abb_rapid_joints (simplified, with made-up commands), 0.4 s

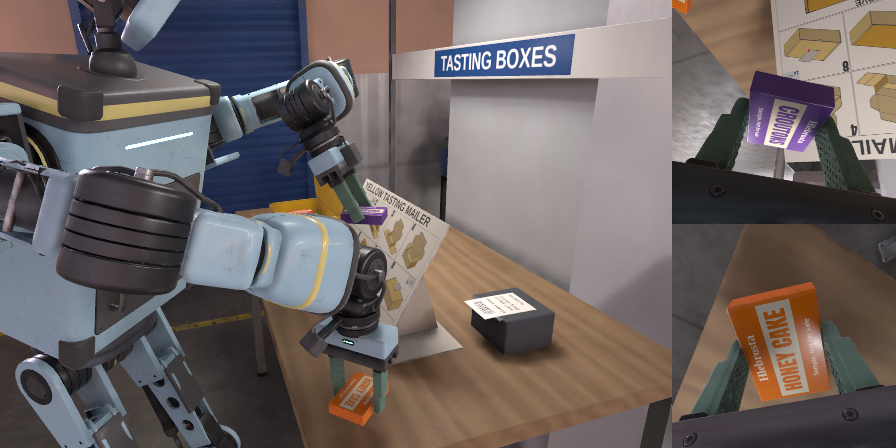R joints 105 20 -115 88 89 -65 -7, 489 -91 866, 1 0 -100, -97 24 -1, 57. L joints 125 36 -99 127 75 -82 92, 443 120 1094, 48 -1 -88, 0 100 -1, 53. Torso joints 480. Base. Camera 640 -636 1326, -29 90 -31, 95 30 -4
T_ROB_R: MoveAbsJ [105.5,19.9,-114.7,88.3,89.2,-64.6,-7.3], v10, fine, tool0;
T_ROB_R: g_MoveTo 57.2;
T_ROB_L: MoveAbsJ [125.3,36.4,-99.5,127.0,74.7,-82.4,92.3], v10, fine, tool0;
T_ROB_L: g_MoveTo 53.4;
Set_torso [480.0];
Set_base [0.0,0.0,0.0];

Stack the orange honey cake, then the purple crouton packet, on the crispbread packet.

T_ROB_R: MoveAbsJ [113.5,25.8,-113.3,99.2,90.9,-68.3,26.2], v200, fine, tool0;
T_ROB_R: g_MoveTo 46.0;
T_ROB_L: MoveAbsJ [125.4,36.3,-99.4,127.0,74.8,-82.5,92.4], v10, fine, tool0;
T_ROB_L: g_MoveTo 45.3;
